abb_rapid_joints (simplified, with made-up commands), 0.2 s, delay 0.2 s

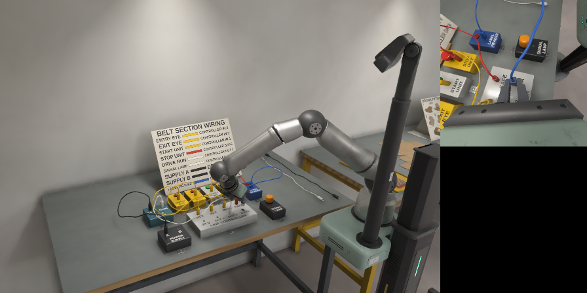R joints -66 48 -1 79 -24 84 147, 335 433 95, 19 -59 -78, -95 -30 -1, 13. Torso joints 514. Base. Camera -738 1179 882, 79 -47 -39, -50 -87 3
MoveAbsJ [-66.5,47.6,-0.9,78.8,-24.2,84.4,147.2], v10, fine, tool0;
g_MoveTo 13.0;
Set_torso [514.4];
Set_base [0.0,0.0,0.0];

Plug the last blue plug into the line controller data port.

MoveAbsJ [-66.5,47.5,-0.9,78.8,-24.2,84.4,147.2], v10, fine, tool0;
g_MoveTo 0.0;
Set_base [0.0,0.2,0.0];
